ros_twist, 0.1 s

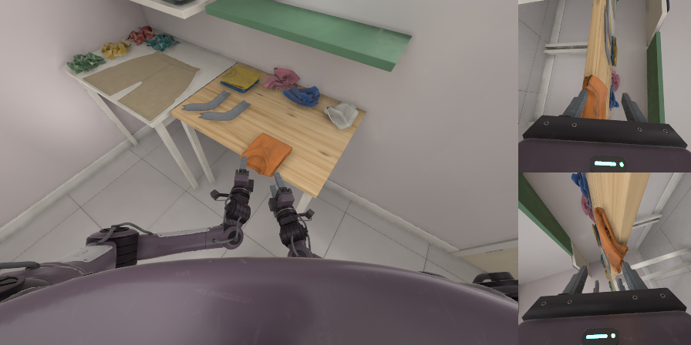R 467 -60 55, 97 21 -15, -19 14 -97, 64. L 541 61 54, 98 -3 -18, 18 -12 98, 64. Base. Head 0 58. Camera 123 0 680, 53 0 -85, 0 -100 0

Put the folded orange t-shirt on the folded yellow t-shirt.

right_twist: {linear: {x: 0.009, y: 0.009, z: -0.132}, angular: {x: -0.12, y: -0.25, z: -0.01}}
right_gripper: {position: 0.064}
left_twist: {linear: {x: 0.009, y: 0.012, z: -0.134}, angular: {x: -0.15, y: -0.23, z: -0.06}}
left_gripper: {position: 0.064}
cmd_vel: {linear: {x: 0.000, y: 0.000}, angular: {z: 0.00}}
head: {pan: 0.00, tilt: 0.00}
